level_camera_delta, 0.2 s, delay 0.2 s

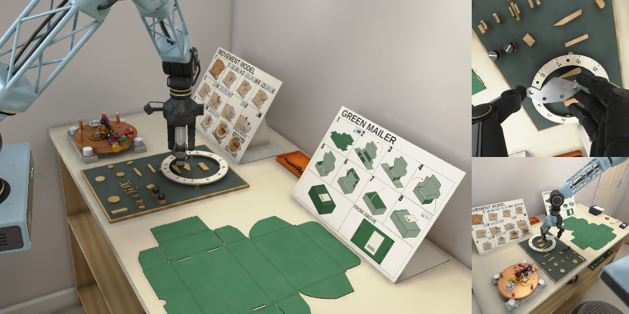R -129 700 1319, 0 100 1, -8 -1 100, 81, tips 0 -53 176, 30 52 178, 0 52 178, -30 47 178. Base. Camera 804, 2 47 88, 100 -5 0

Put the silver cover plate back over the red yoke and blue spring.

R427500577501509500485t500507500i500494500m500495500r500500500 B500500500
